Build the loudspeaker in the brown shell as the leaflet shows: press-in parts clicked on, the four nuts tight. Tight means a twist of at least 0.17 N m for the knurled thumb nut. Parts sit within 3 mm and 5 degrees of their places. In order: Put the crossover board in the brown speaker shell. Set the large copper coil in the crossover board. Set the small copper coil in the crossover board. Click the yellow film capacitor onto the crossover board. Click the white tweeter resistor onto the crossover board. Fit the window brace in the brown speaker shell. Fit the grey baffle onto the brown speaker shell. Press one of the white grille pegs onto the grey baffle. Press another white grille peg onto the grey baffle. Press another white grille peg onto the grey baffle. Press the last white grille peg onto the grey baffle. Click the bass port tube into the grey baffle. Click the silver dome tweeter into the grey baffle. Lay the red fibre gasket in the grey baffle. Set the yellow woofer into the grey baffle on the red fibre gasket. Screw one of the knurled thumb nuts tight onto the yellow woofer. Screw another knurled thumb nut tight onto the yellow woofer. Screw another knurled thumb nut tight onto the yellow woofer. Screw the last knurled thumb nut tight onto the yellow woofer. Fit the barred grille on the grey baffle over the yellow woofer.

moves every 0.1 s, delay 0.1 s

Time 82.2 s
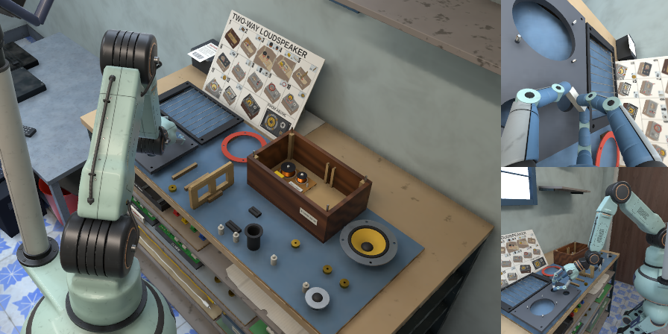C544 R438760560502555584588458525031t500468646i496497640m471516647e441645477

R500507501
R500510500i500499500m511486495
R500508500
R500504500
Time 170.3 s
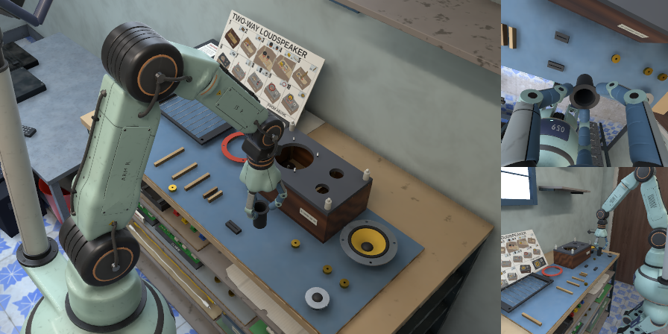C544 R510738463501600500554500416041t500472646i524514646m475515646e460615426

R542478522
R543480522
R543480522
R543480523
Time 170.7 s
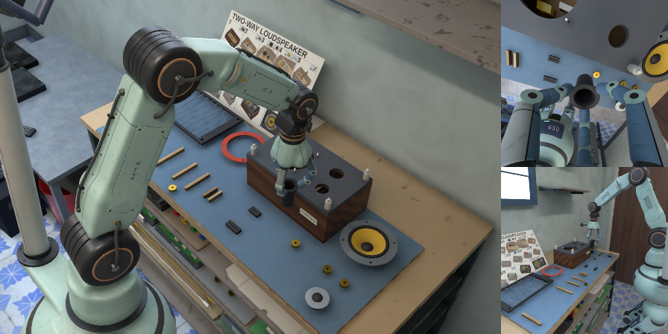C544 R528728472500600500554500416041t500472646i524514646m475515646e467619430

R543480522
R539484520
R534491517i480490491
R520508511
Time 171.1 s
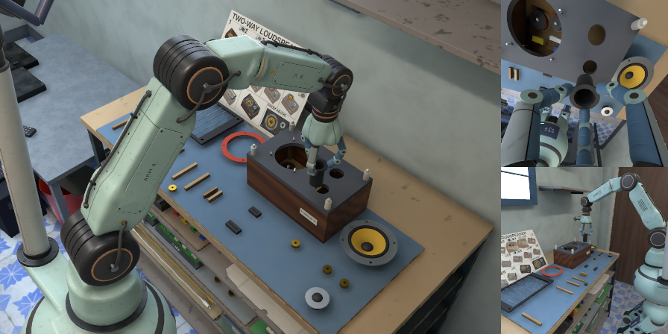C544 R545720482500600500554500416041t500472646i524514646m475515646e477626436

R508522505
R501520501
R500510500
R500504500
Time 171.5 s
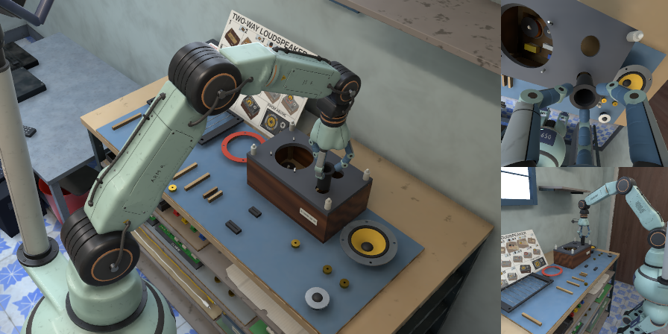C544 R549726484500600500554500416041t500472646i524514646m475515646e482632439

hold
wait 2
R499501500
R499504500
R499511500
